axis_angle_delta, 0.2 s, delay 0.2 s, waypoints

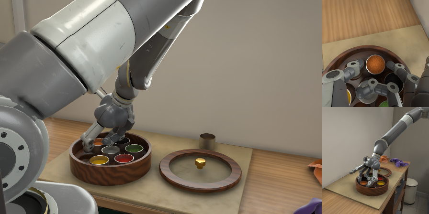R 651 60 66, 28 45 -85, 88 -48 3, 61, tips 0 -43 176, 30 126 155, 0 41 178, -30 -25 119. Base. Camera -248 -234 498, 94 12 -33, 14 -99 3

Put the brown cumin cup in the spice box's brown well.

position: 0.5 -1.4 3.2; gripper: 6.1; thumb: 0.0 0.0 0.0; index: 0.0 0.0 0.0; middle: 0.0 0.1 0.0; ring: 0.0 0.0 0.1
base: -0.1 0.0 0.0
